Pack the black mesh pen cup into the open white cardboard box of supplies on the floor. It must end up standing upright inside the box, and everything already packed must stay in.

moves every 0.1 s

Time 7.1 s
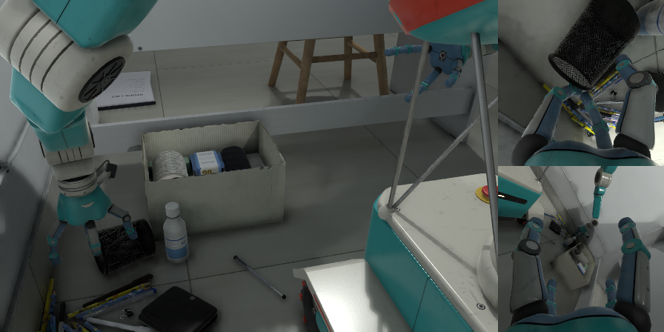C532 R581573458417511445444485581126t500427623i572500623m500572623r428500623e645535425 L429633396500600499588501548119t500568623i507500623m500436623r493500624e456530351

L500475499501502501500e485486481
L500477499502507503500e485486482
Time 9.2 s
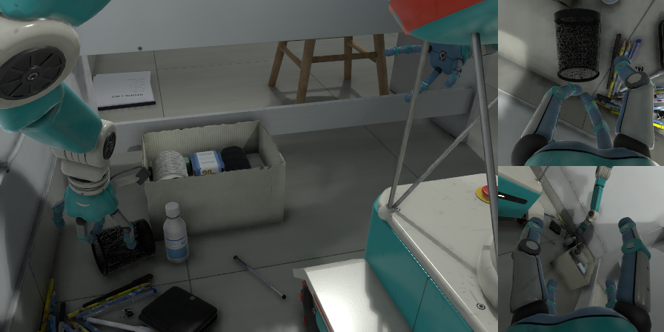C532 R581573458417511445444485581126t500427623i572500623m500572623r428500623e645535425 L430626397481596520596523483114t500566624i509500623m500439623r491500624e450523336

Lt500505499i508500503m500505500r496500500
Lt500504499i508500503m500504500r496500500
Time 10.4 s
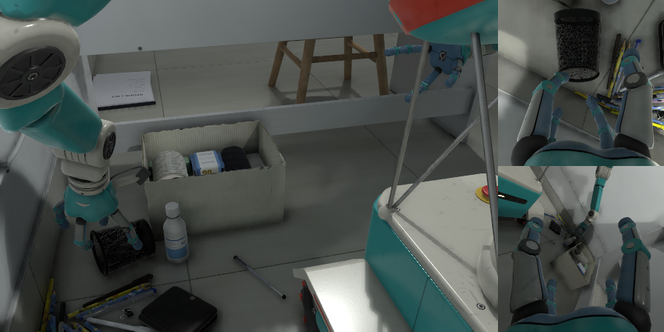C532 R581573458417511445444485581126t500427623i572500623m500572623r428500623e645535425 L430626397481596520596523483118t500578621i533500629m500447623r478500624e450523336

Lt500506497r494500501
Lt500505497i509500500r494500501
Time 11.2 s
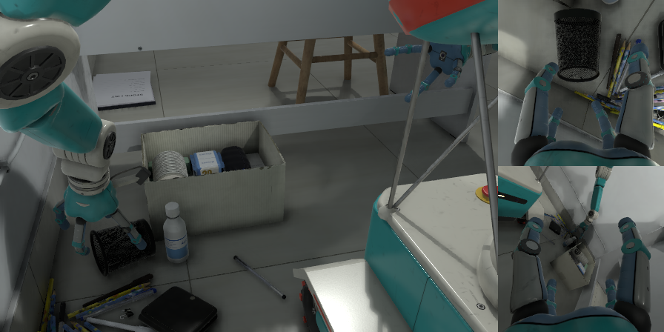C532 R581573458417511445444485581126t500427623i572500623m500572623r428500623e645535425 L430626397481596520596523483125t500585617i553500629m500447623r465500625e450523336

Li509500499r495500500
Li509500498r495500500
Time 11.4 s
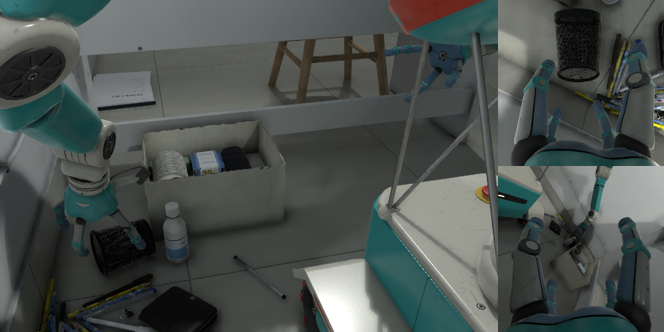C532 R581573458417511445444485581126t500427623i572500623m500572623r428500623e645535425 L430626397481596520596523483124t500584618i559500629m500447623r463500625e450523336

Li503500499r497500499
Li504500498r495500499
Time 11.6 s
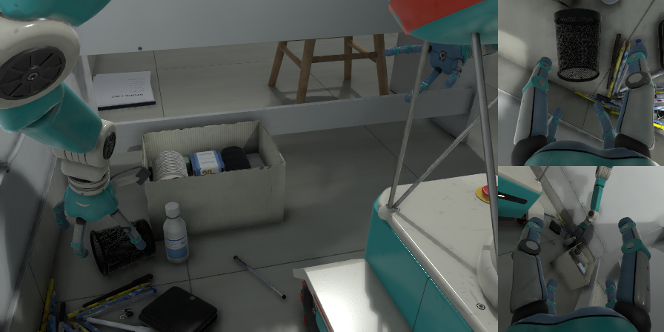C532 R581573458417511445444485581126t500427623i572500623m500572623r428500623e645535425 L430626397481596520596523483124t500584618i563500628m500447623r460500625e450523336

Li505500498r495500499
Li506500498r494500500
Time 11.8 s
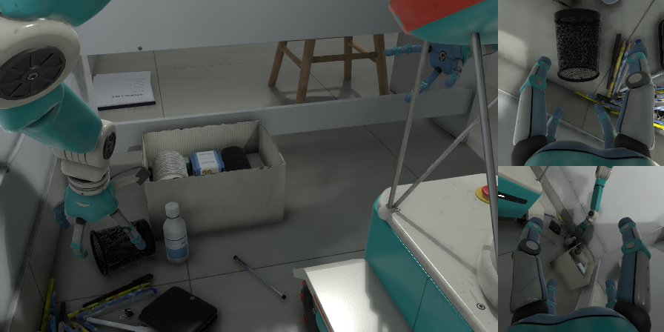C532 R581573458417511445444485581126t500427623i572500623m500572623r428500623e645535425 L430626397481596520596523483124t500584618i564500627m500447623r458500625e450523336

Lt500499500i507500497r494500499
Li506500497r494500499
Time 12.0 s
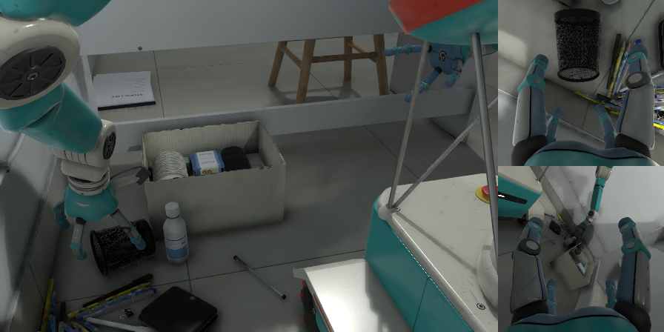C532 R581573458417511445444485581126t500427623i572500623m500572623r428500623e645535425 L430626397481596520596523483124t500584618i568500626m500447623r455500624e450523336

Li506500497r494500499
Li507500497r494500500
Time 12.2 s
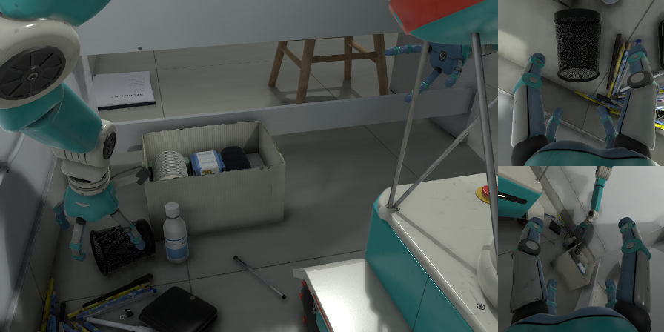C532 R581573458417511445444485581126t500427623i572500623m500572623r428500623e645535425 L430626397481596520596523483123t500583618i571500624m500447623r451500624e450523336

Lt500499501i508500497r496500500
Li508500497
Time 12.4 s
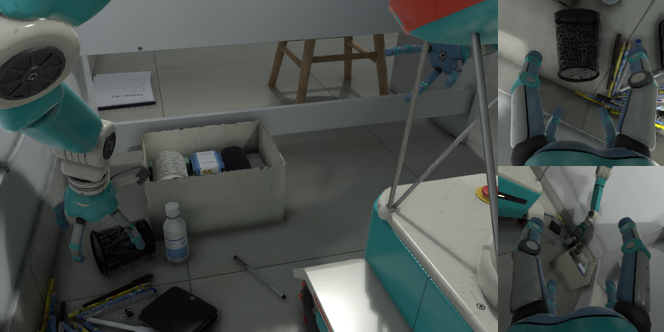C532 R581573458417511445444485581126t500427623i572500623m500572623r428500623e645535425 L430626397481596520596523483123t500583618i575500622m500447623r448500624e450523336

Li506500497
Lr499500499
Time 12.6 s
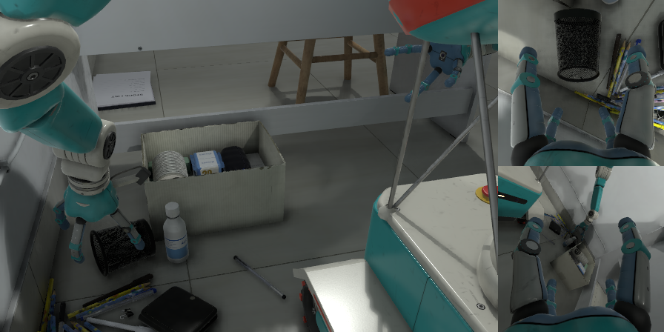C532 R581573458417511445444485581126t500427623i572500623m500572623r428500623e645535425 L430626397481596520596523483122t500582619i580500620m500447623r448500624e450523336

Li503500498
L499500500i501500499
L498507502
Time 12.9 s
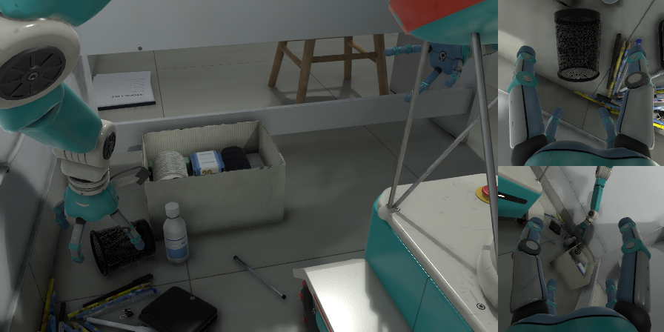C532 R581573458417511445444485581126t500427623i572500623m500572623r428500623e645535425 L430626397481596520596523483122t500582619i582500619m500447623r447500623e450523336

L496516504
L496521505501501500500
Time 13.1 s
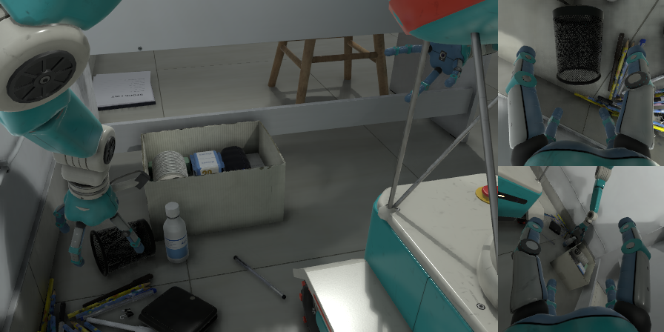C532 R581573458417511445444485581126t500427623i572500623m500572623r428500623e645535425 L429629397481596520596522483122t500582619i581500619m500447623r447500623e452525339

L495522505
L496521505500500500500
